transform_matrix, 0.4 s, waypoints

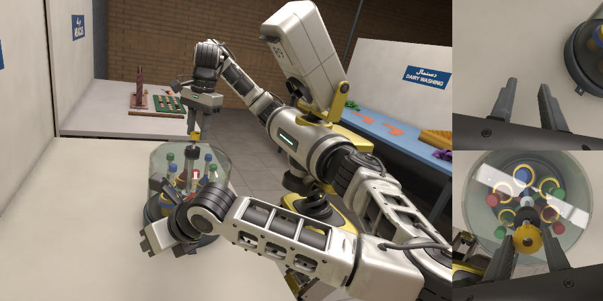R 350 -80 299, 0 0 -100, 61 -80 0, 37. L 475 202 172, 32 -56 -77, -87 -50 0, 30. Base. Camera 525 645 571, -32 -86 -39, -95 28 16
right matrix: 0.795 0.606 -0.001 0.350 0.606 -0.795 0.004 -0.080 0.001 -0.003 -1.000 0.299; gripper: 0.037
left matrix: 0.380 -0.868 0.319 0.475 -0.665 -0.496 -0.558 0.202 0.643 0.000 -0.766 0.172; gripper: 0.030
base: 0.000 0.000 0.000

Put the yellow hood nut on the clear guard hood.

right matrix: 0.796 0.606 0.001 0.357 0.606 -0.796 0.004 -0.075 0.003 -0.002 -1.000 0.290; gripper: 0.000
left matrix: 0.379 -0.869 0.319 0.475 -0.664 -0.495 -0.560 0.202 0.644 0.001 -0.765 0.172
